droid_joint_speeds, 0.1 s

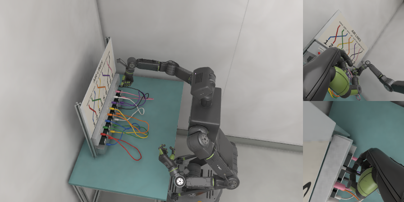R joints 66 43 -49 67 71 -87 119, 625 -297 169, 32 73 -60, -1 -63 -78, 1, tips 18 35 106, 18 58 109, 6 45 62, -10 42 56, -22 42 51. L joints -48 14 29 134 143 -62 -30, 210 180 249, 8 -99 9, -87 -11 -49, 17, tips 17 -25 106, 17 -69 108, 6 -44 75, -10 -40 66, -21 -39 59. Torso joints 455. Base. Camera 117 1079 1746, 13 -63 -77, -98 -18 -2

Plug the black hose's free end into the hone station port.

[0.00, 0.00, 0.00, 0.00, 0.00, 0.00, 0.00, 1.00, 0.000, 0.000, 0.000, 0.000, 0.000, 0.000, 0.000, 0.000, 0.000, 0.000, 0.000, 0.000, 0.000, 0.000, 0.000, 0.00, 0.00, 0.00, 0.00, 0.00, 0.00, 0.00, 0.82, 0.000, 0.000, 0.000, 0.000, 0.000, 0.000, 0.000, 0.000, 0.000, 0.000, 0.000, 0.000, 0.000, 0.000, 0.000, 0.000, 0.000, 0.000, 0.00]
